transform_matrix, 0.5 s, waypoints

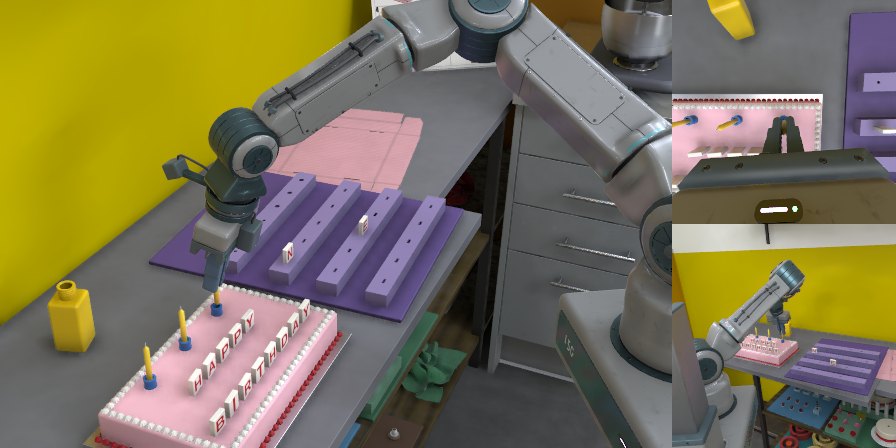R 633 -214 104, 23 -12 -97, -43 -90 1, 6. Base. Camera 599 847 804, -11 -86 -50, -99 13 0
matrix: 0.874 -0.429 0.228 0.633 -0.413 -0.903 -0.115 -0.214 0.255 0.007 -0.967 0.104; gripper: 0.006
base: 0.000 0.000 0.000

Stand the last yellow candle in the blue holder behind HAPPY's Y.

matrix: 0.870 -0.437 0.229 0.633 -0.421 -0.900 -0.116 -0.214 0.256 0.004 -0.967 0.086; gripper: 0.000
